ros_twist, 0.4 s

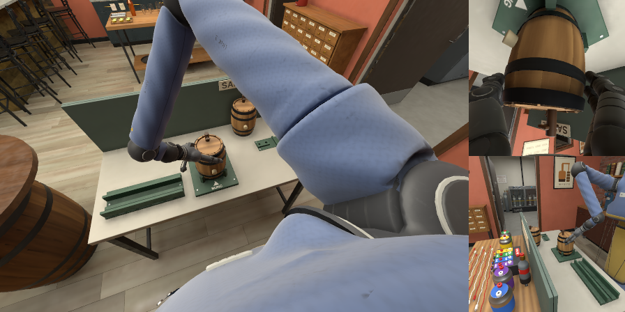R 681 -185 198, 31 -59 -74, 86 50 -4, 152, tips 0 -92 176, 15 80 179, -15 85 177. Base. Camera 123 -40 890, 54 -31 -79, -50 -87 0

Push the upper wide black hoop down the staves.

twist: {linear: {x: 0.000, y: 0.000, z: -0.012}, angular: {x: 0.00, y: 0.00, z: 0.01}}
gripper: {position: 0.136}
thumb: {thumb_x: 0.000, thumb_y: -0.004, thumb_z: 0.000}
index: {index_x: 0.000, index_y: 0.007, index_z: -0.002}
middle: {middle_x: 0.000, middle_y: 0.003, middle_z: 0.000}
cmd_vel: {linear: {x: 0.000, y: 0.000}, angular: {z: 0.000}}
